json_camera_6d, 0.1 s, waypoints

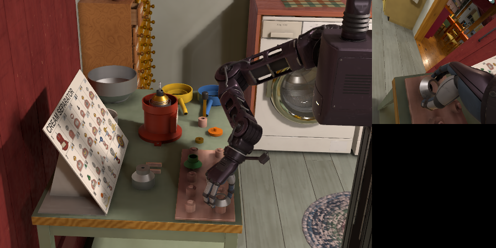R 95 208 1480, -3 89 45, -79 25 -55, 53, tips 12 6 105, 20 71 106, 5 71 105, -8 34 51, -18 33 46. Base. Camera 892, 2 -89 -45
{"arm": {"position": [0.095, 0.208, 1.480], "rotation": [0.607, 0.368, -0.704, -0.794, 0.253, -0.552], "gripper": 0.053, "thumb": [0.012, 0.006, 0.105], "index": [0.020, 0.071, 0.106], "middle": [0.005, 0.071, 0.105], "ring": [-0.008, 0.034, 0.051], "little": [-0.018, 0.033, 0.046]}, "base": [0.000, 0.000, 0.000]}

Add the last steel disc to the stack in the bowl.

{"arm": {"position": [0.089, 0.190, 1.485], "rotation": [0.607, 0.369, -0.704, -0.795, 0.254, -0.552], "gripper": 0.038, "thumb": [0.013, 0.014, 0.105], "index": [0.019, 0.068, 0.106], "middle": [0.005, 0.065, 0.104], "ring": [-0.008, 0.034, 0.051], "little": [-0.017, 0.033, 0.046]}, "base": [0.000, 0.000, 0.000]}
